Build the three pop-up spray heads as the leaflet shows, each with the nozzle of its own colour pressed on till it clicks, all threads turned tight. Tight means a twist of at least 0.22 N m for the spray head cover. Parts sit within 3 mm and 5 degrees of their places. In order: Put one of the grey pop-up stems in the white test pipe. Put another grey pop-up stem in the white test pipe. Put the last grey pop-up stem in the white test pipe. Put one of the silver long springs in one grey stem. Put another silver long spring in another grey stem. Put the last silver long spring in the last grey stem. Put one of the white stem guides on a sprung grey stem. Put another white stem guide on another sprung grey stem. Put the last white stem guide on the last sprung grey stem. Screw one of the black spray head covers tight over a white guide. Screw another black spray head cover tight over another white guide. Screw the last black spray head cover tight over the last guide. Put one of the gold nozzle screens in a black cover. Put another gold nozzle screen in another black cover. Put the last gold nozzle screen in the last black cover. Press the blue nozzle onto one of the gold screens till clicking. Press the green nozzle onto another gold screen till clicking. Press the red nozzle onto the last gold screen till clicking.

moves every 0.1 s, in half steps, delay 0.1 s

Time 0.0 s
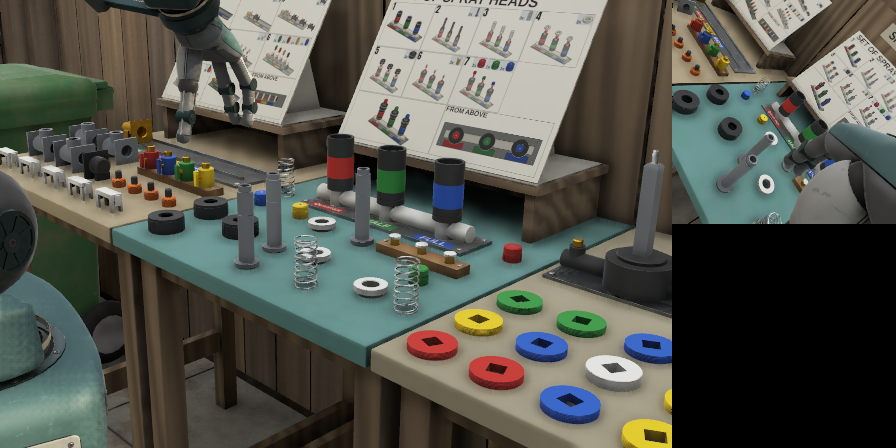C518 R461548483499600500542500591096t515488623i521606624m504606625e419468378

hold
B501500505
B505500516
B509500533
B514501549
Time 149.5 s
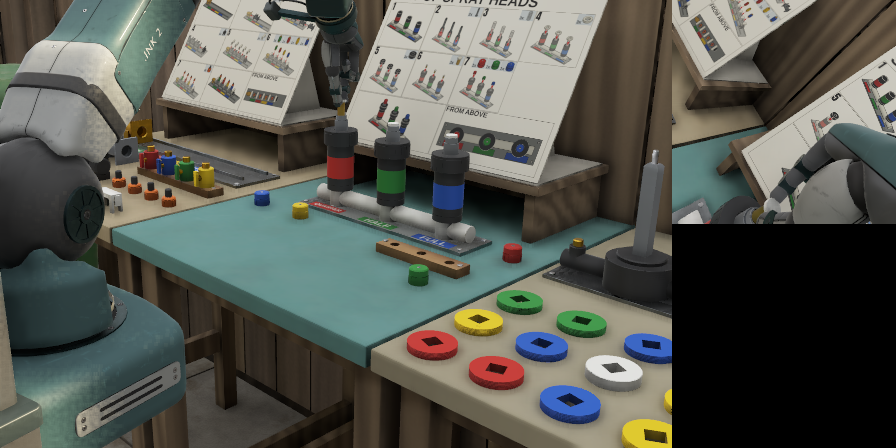C518 R499556580502600503537496593005t516532624i516559626m506544565e458494469

R500526500
R500518500
hold
hold
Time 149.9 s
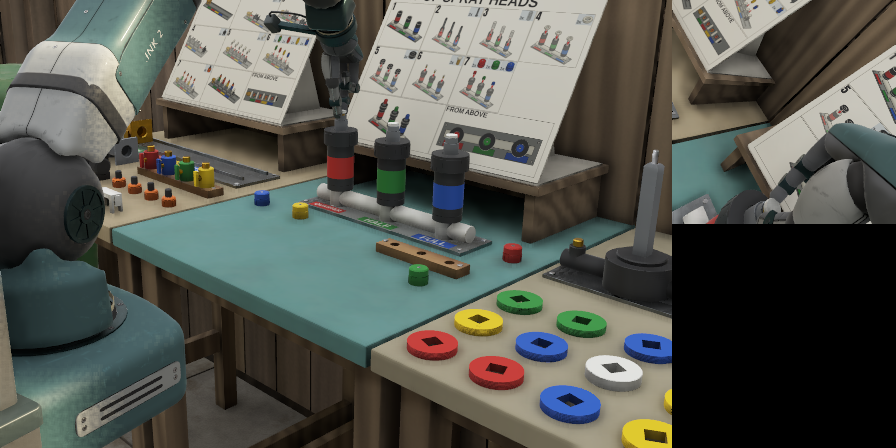C518 R499560580502600503537496593005t516532624i516559626m506544565e458495469

hold
Rt500504499i500495499
R500502500t501500500i500499500
Rt500498500i500502500
R500498500t500496500i500504500
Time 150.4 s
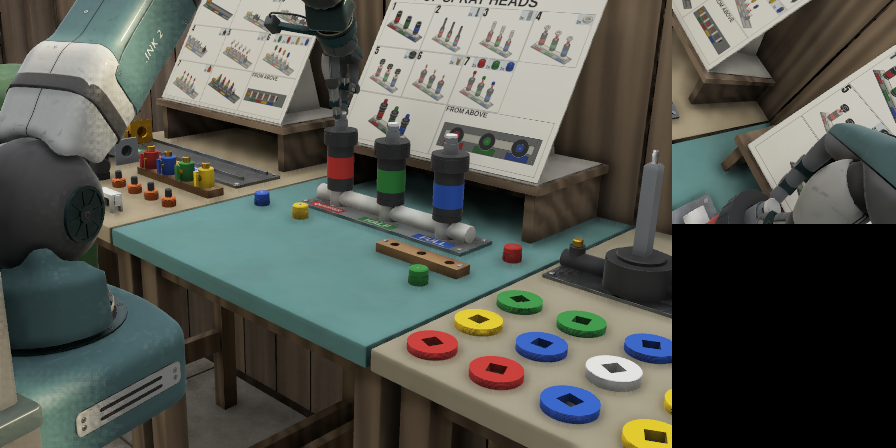C518 R499561580502600503537496593006t516531625i516560627m506544565e458495469

R494482498t500490500i500512499m500500502
R485466500500498500500t499491500i499511499m500499505
R467454502498496501500t499496500i499506499m500500504
R451454506495494503500t499501500m500500506
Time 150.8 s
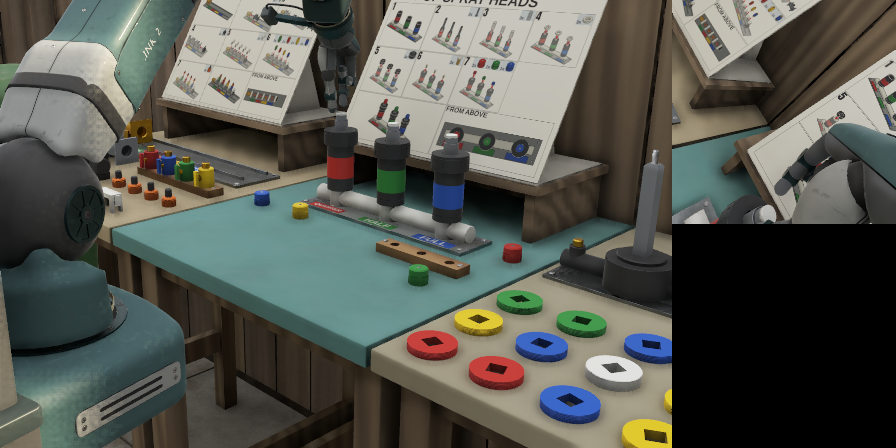C518 R497556580502600503536497593020t516522625i516570626m506543568e458494469

R451468506495494503500m500500505
R462488502496494501500i500499500m500500502
R479498501m500500502
hold
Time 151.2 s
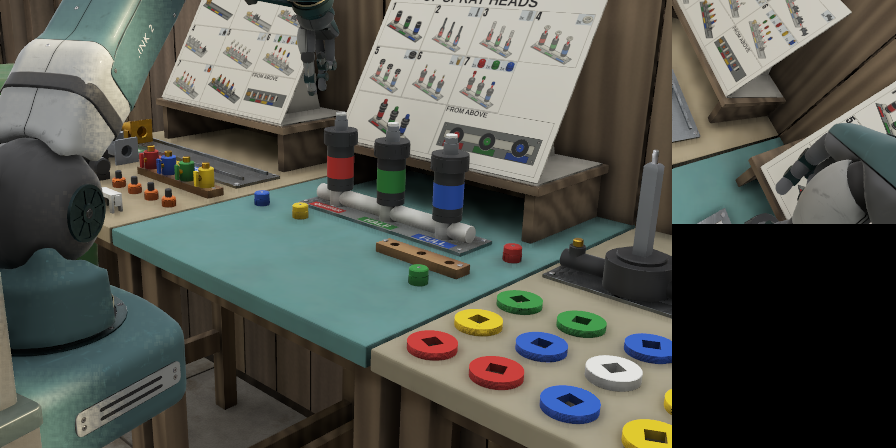C518 R488551581500600500532500595018t515524625i515570626m506543572e454492469

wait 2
Rt500499500i500501501m500500502
Rt500492501i501510502m499501512
Rt500479501i502522501m498512533
Rt500469499i505527499m498539547
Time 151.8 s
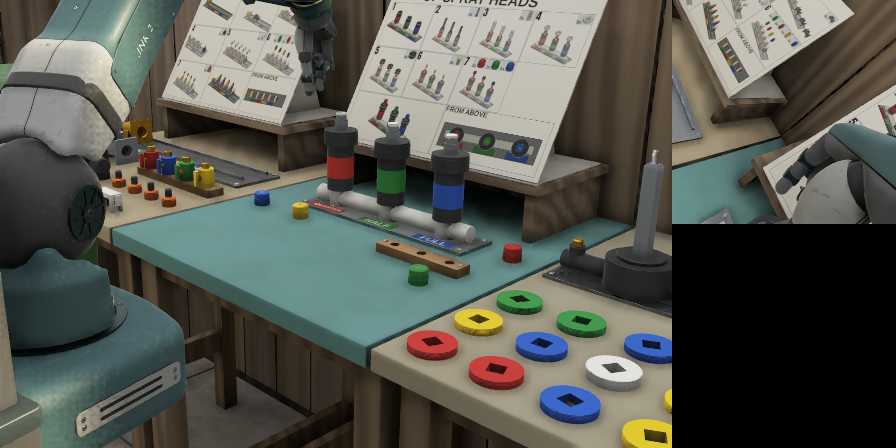C518 R488551581500600500532500595020t515523625i515573627m506543577e454492469

Rt500471498i506523498m498559539
Ri507516497m502546519
Rm502528502
Rm502512499
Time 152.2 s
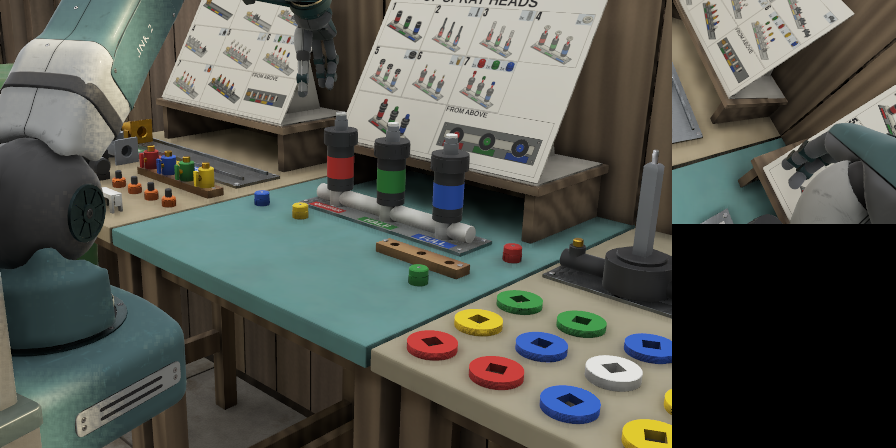C518 R488551581500600500532500595092t515491624i522603625m504594626e454492469

hold
R496504501t500515501i500492500m500488500
R487516503500498500500t500517501i500490500m500488500
R475536502500496500500t500516501i500490500m500488500
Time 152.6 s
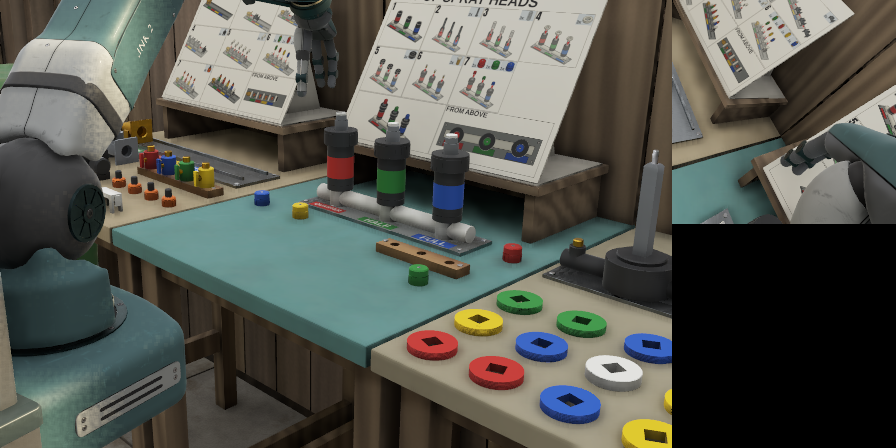C518 R488551581500600500532500595096t515491623i524602626m506603625e454492469

R464560503500494500500t500513500i500491499m500488500
R456576503500492500500t500508500i500489500m500488500
R451584504500492500500t500507500i500489500m500488500
R451588504500492500500t500505500i500494500m500495500
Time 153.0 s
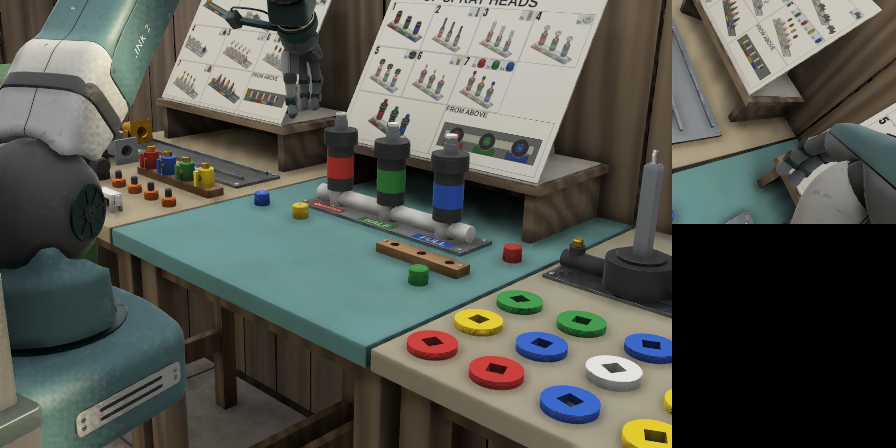C518 R481562582500600500528500596061t515510624i524587625m506585625e452493470

R451588504500494500500i500495500m500495500
R453586504500494500500t500503500i500496500
R456584503500494500500i500498500
R462574502500494500500i500498500
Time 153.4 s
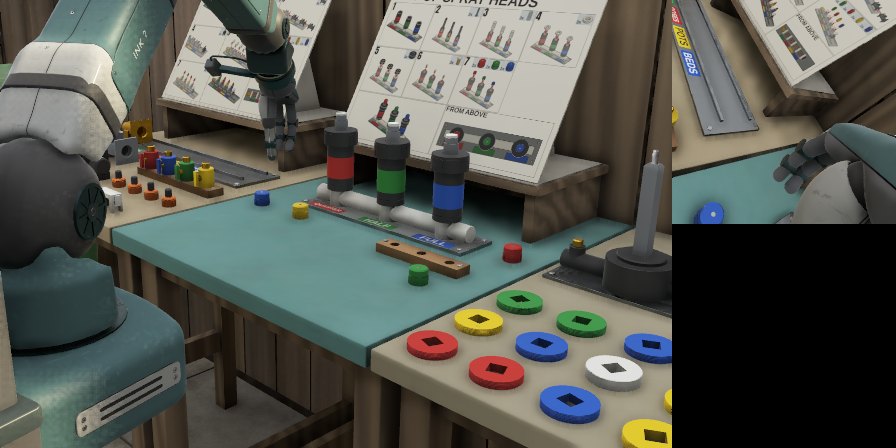C518 R472580583500600500523500597049t515515624i524579626m506578625e449496474

R473558501500496500500t500502500i500498500m500499500
R483536502t500501500i500499500m501500500
R494516500
Rm500501500
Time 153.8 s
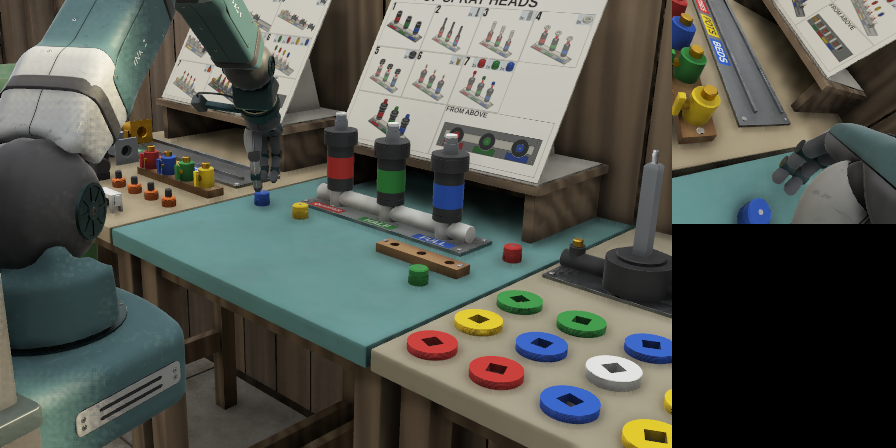C518 R466593583500600500520501598046t515516624i524577626m506577625e448500477

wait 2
R500500500
Rt500503500i500496500m500496500
R498508499t500505500i500495500m500495500
R498518499i500494500m500495500
R499524498t500504500i500494500m500495500
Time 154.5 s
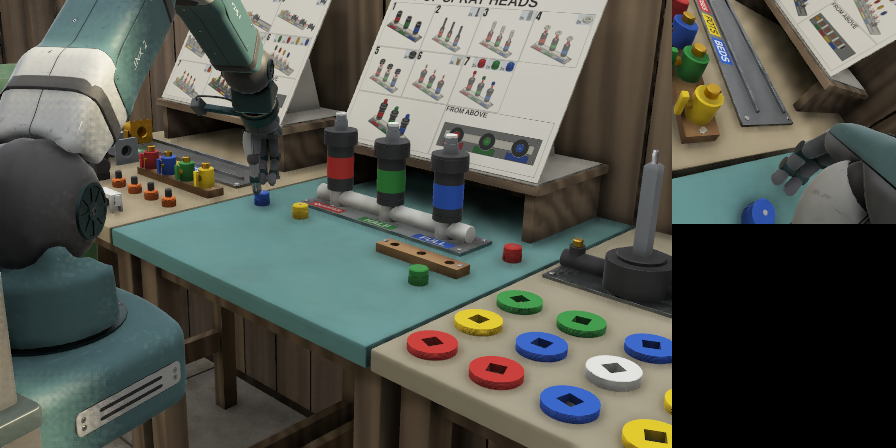C518 R465593583500600500520500598041t515518624i524574626m506575625e448500477

R501522498t500504500i500494500m500495500
R500512500i500494500m500495500
Rt500504500i500494500m500495500
R500500500t500504500i500494500m500495500
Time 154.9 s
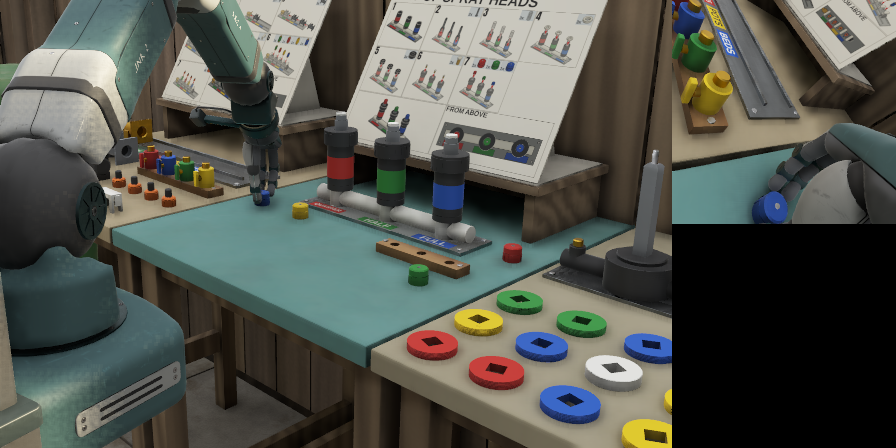C518 R465598583500600500520500598030t516523624i524567626m506569625e448502479

Rt499504500i500494500m500495500
Rt499504500i500494500m500495500
Rt500499500i500499500m500495500
Ri500500499m500495500
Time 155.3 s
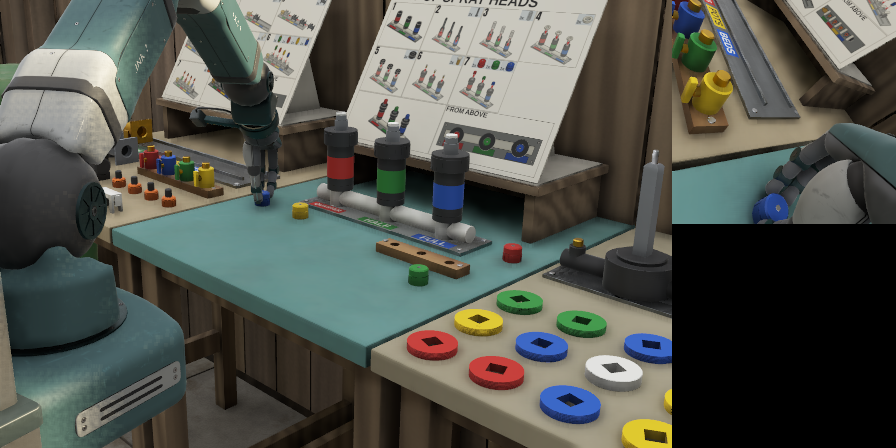C518 R465598583500600500520500598021t515526625i524561626m506563625e448502479

R500498500t501506499i499495499m500499499
R500484500t501514497i499492498m500498498
R502462499t501515497m500498498
R512434495m500495498
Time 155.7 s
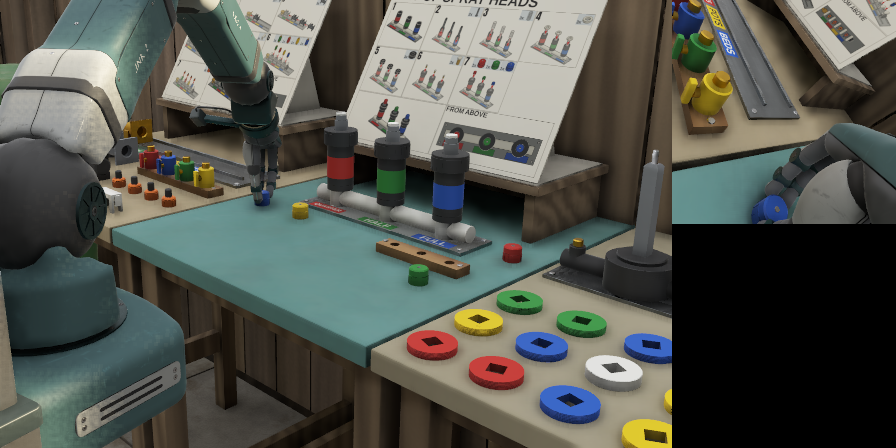C518 R465597583500600500520500598020t515526625i524560626m506561625e448502478

R522414487500504500500i498492497
R536406481500506500500t501513497
R549408471500508500500
R561418464500510500500
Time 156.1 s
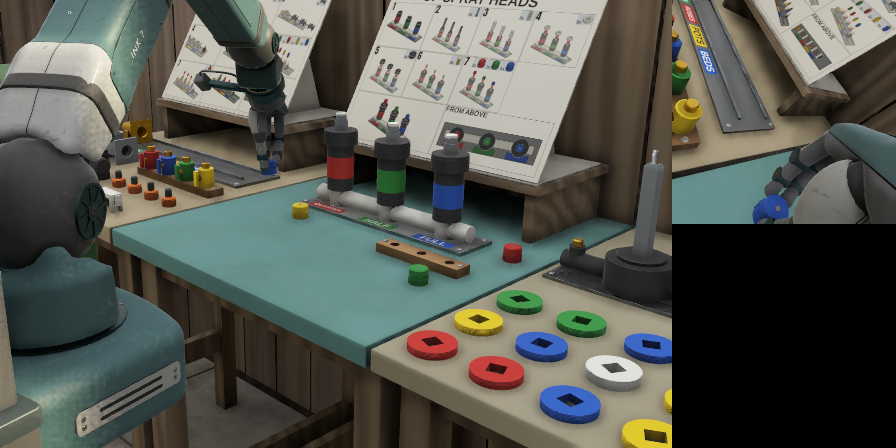C518 R469581581500600500523500597018t515527624i524559626m506561625e448494472

R570428461500514500500t501514496
R578440456500514500500
R583446453500516500500t502515496i499492497m500494498
R587454451500516500500i499491497
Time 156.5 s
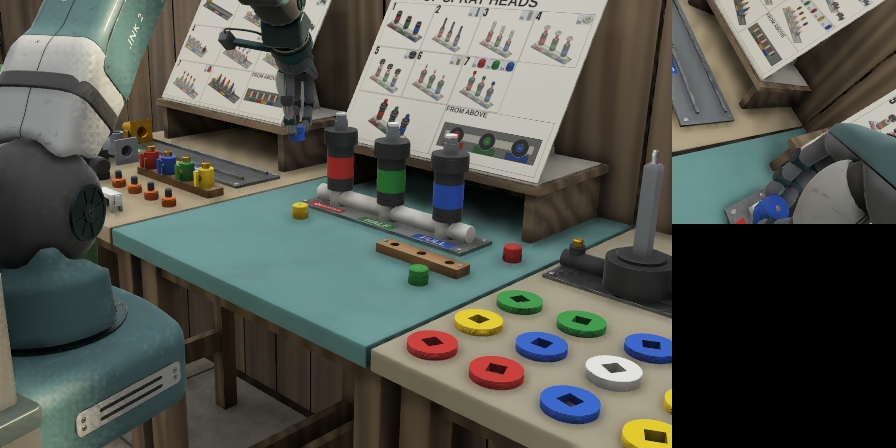C518 R483565573500600500531500595018t514527624i524559626m506561625e451487464

R592460450498518499500
R592466448498518499500t502515496
R595470446500518500500
R595476444500518500500
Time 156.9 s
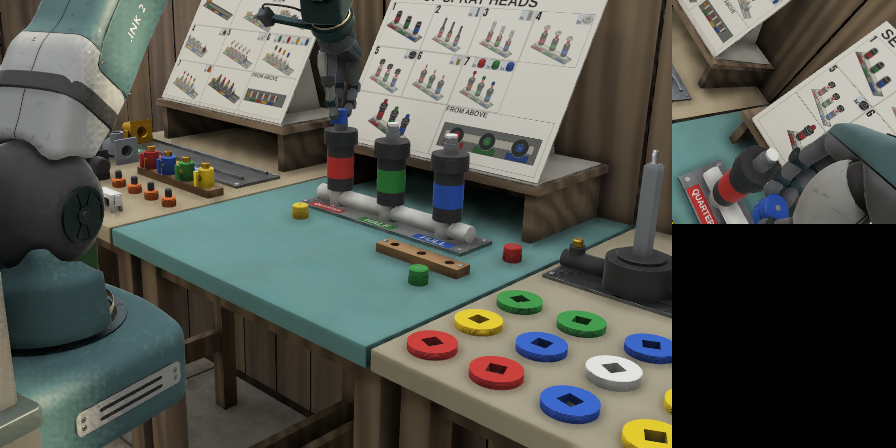C518 R500557562500600500542500591018t515527624i525559626m507561625e456483457

R597482447500518500500
R597486447500518500500
R597490445500518500500t502516496i497491497m499493497
R595496444500518500500t502517496i497490497
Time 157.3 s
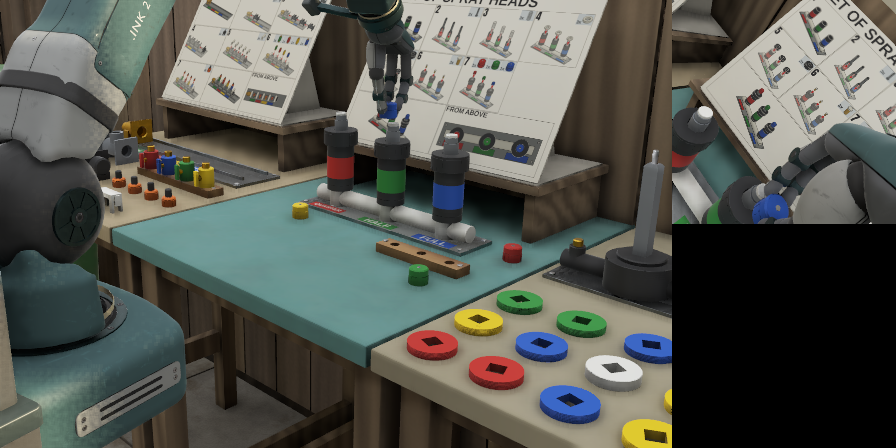C518 R519553551500600500554500584018t515527624i525559626m507561625e461482452

R592504448500518500500
R573512457500514500500
R551518470498508499500
R527514484
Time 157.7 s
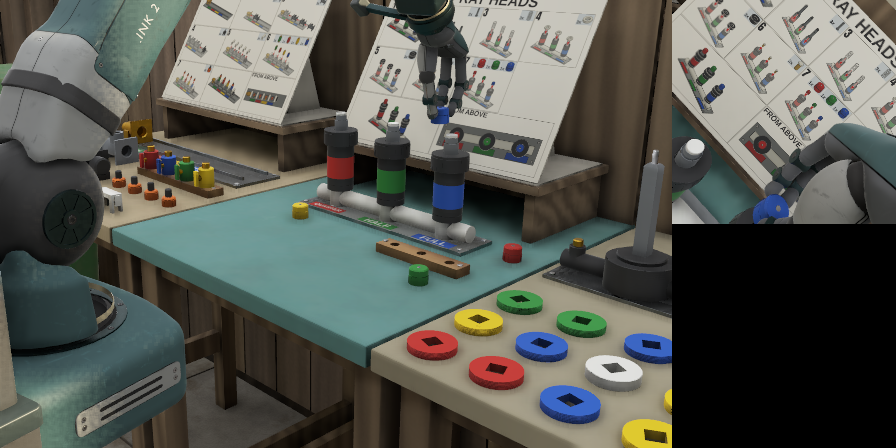C518 R536553541500600500564500577018t515527625i524559626m506561625e466482449

hold
hold
R501500498
hold
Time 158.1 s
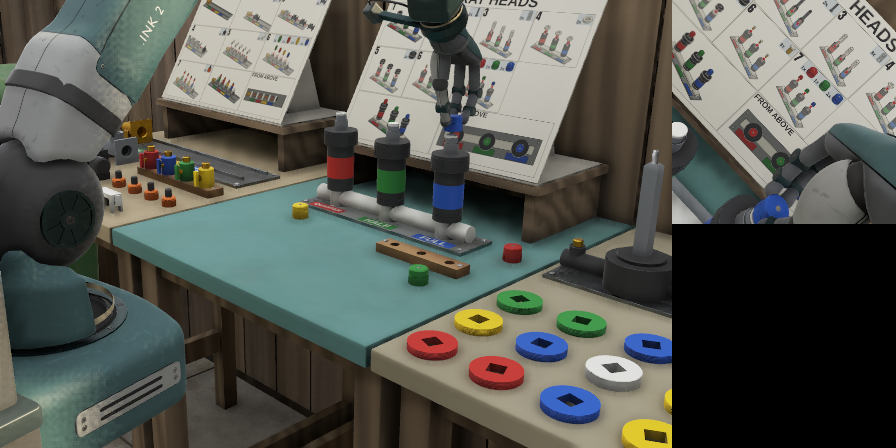C518 R540555539500600499565500576018t515527625i524559626m506561625e468483449

hold
R500500500502502501500
R500500500502504501500
R500500500502504501500
R500500500501504502500
